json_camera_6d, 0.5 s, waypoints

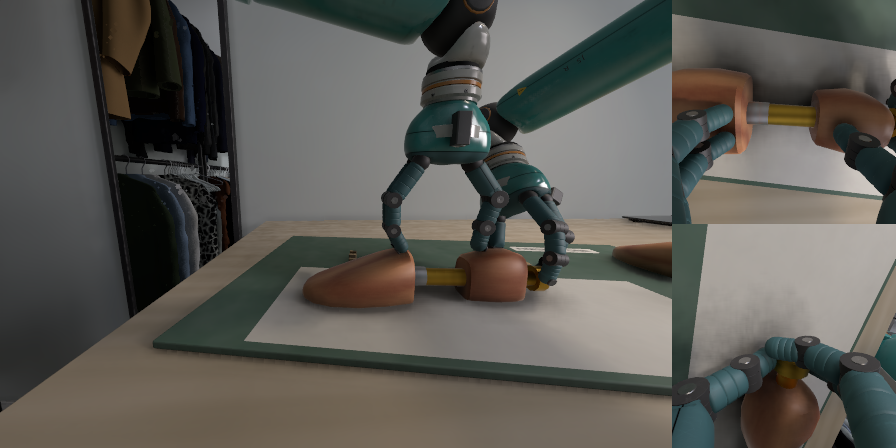R 240 61 308, -3 92 -40, 25 -38 -89, 5, tips 0 -13 143, 12 -5 137, -12 24 149. L 122 17 300, -1 98 17, 100 1 -3, 76, tips 0 47 145, 12 -46 147, -12 -46 147. Base. Head 0 10. Camera 146, 0 -98 -17
{"right": {"position": [0.240, 0.061, 0.308], "rotation": [0.969, 0.125, 0.214, 0.246, -0.382, -0.891], "gripper": 0.005, "thumb": [0.000, -0.013, 0.143], "index": [0.012, -0.005, 0.137], "middle": [-0.012, 0.024, 0.149]}, "left": {"position": [0.122, 0.017, 0.300], "rotation": [0.031, -0.172, 0.985, 1.000, 0.011, -0.029], "gripper": 0.076, "thumb": [0.000, 0.047, 0.145], "index": [0.012, -0.046, 0.147], "middle": [-0.012, -0.046, 0.147]}, "base": [0.000, 0.000, 0.000], "head": [0.000, 0.176]}

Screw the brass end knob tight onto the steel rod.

{"right": {"position": [0.240, 0.061, 0.308], "rotation": [0.969, 0.127, 0.211, 0.244, -0.392, -0.887], "gripper": 0.026, "thumb": [0.000, -0.024, 0.145], "index": [0.012, 0.017, 0.144], "middle": [-0.012, 0.029, 0.148]}, "left": {"position": [0.121, 0.030, 0.302], "rotation": [0.028, -0.170, 0.985, 1.000, 0.011, -0.027], "gripper": 0.073, "thumb": [0.000, 0.046, 0.146], "index": [0.012, -0.046, 0.147], "middle": [-0.012, -0.041, 0.148]}, "base": [0.000, 0.000, 0.000], "head": [-0.001, 0.177]}
